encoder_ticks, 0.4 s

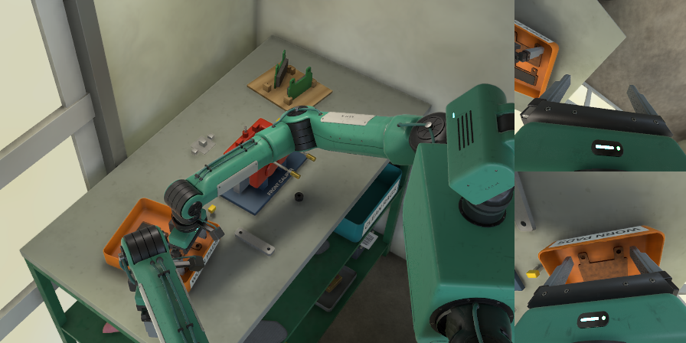R joints 57 35 -65 89 64 -93 67, 628 -207 39, -1 0 -100, 35 94 0, 110. L joints 81 18 -77 81 80 -98 61, 653 46 202, 0 0 -100, 0 100 0, 110. Torso joints 674. Base. Camera 403 741 1415, 4 -67 -74, -100 -6 0
2698,2447,1305,3055,2774,987,2812,110,2975,2256,1169,2968,2960,927,2741,110,674,0,0,2048

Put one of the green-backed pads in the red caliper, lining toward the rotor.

2770,2459,1335,3102,2835,898,2839,110,2976,2256,1170,2967,2960,927,2741,110,674,0,0,2048
